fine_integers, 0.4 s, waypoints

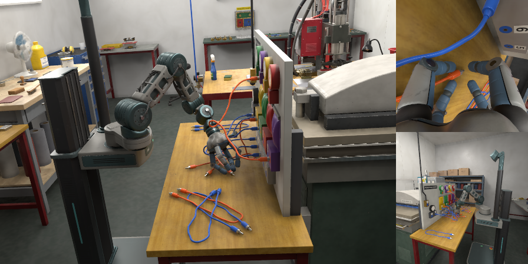R 530 -101 831, 39 -61 -69, -33 -79 51, 42, tips 0 -30 157, 31 0 158, 0 31 157, -30 0 157. Base. Camera 522 -1462 1522, -8 93 -36, 100 6 -7
53017,-10083,83088,24224,-2669,6482,4197,0,-3019,15714,3075,0,15767,0,3079,15744,-3014,0,15709,0,0,0

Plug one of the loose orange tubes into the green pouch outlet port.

52976,-10286,82341,24305,-2305,6556,2741,0,-2395,15711,2235,0,15768,0,2208,15744,-2220,0,15786,5,0,1
